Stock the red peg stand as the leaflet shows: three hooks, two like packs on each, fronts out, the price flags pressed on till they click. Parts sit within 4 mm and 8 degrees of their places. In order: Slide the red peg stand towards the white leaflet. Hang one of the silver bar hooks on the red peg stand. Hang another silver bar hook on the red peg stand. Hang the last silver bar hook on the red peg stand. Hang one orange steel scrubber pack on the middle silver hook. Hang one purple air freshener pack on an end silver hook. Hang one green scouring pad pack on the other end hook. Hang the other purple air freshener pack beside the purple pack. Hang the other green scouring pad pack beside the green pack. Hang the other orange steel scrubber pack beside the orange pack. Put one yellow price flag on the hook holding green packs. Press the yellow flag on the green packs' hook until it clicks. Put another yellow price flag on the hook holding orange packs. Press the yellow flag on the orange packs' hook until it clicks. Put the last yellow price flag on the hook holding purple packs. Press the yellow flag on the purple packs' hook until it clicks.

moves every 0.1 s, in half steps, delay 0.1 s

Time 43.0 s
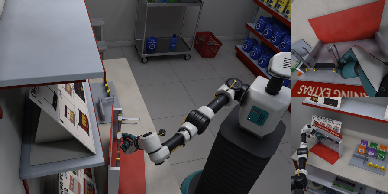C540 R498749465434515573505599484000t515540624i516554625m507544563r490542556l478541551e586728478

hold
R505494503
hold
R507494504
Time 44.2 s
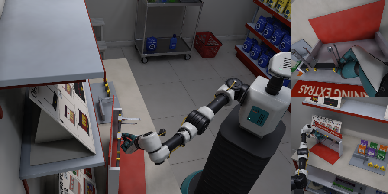C540 R498749466434515573505599484000t515539624i516555626m507544563r490542556l478541551e587729478

Rt500493500i499506499m500500502r500499502l500499501
Ri499506499m500497504r501497503l501498505
Rm500499507r500499506
Ri500501500m500500504r500500504
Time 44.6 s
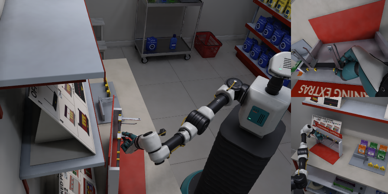C540 R498749466434515573505599484003t515534624i516559625m507544564r490541557l478541551e587729478

Ri500500501m500500503r500500503l500500502
Rm500500502r500500502l500500502
R510496498r500500502
R519494487m499500502r500500502l500500502
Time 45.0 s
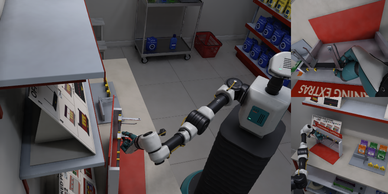C540 R498749466434515573505599484006t515532624i515562626m507543570r490540563l478539557e587729478

R533494475m499500502r500500502
R547490465m500500502r500500502l500500502
R553490466m500501502
R552488468
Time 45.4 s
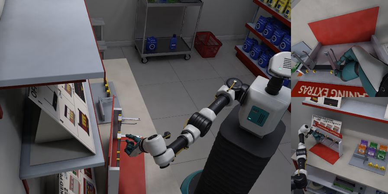C540 R504748460434515573505599484006t515532624i516562626m506543573r490540565l478539559e589730476

R543490475
R534492481m500500501l501500500
R522494490
R514496497
